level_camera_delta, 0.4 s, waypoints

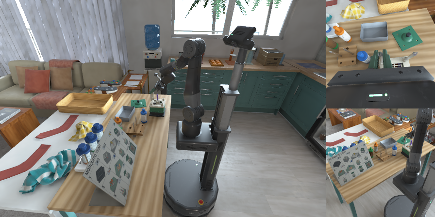R -105 625 1223, -72 69 11, 16 1 99, 11. Base. Camera 876, 0 55 84, 100 0 0

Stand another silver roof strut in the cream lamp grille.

R499512502501500499498 B500500500
